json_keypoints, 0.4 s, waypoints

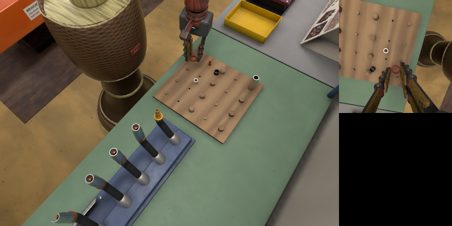R 458 48 91, 0 1 -100, -98 -19 -1, 25. Camera 720 -423 711, -29 33 -90, 82 58 -5
{"arm": {"points": [457.4, 46.9, 211.5, 480.0, 52.1, 91.6, 435.9, 43.6, 91.3]}}

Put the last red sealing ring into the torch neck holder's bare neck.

{"arm": {"points": [487.2, -98.7, 291.0, 506.6, -99.8, 171.0, 467.4, -97.9, 171.1]}}
